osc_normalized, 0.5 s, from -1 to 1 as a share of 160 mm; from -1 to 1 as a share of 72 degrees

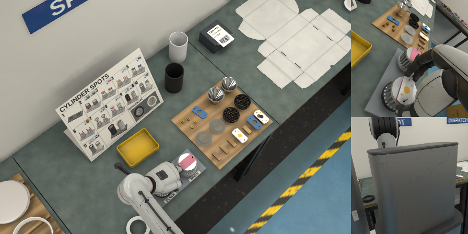R 447 -223 87, -1 -1 -100, -17 -99 1, 69, tips 21 21 177, 34 111 178, 9 111 178, -15 61 79, -31 60 72. Base. Camera 156 124 1566, 27 -36 -89, -75 -66 4

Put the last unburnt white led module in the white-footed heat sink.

[0.000, 0.000, 0.000, 0.000, 0.000, 0.000, -0.11, 0.000, -0.018, 0.000, 0.001, 0.024, 0.001, 0.000, 0.025, 0.001, 0.002, -0.015, 0.022, 0.002, -0.012, 0.019, 0.000, 0.000, 0.000]
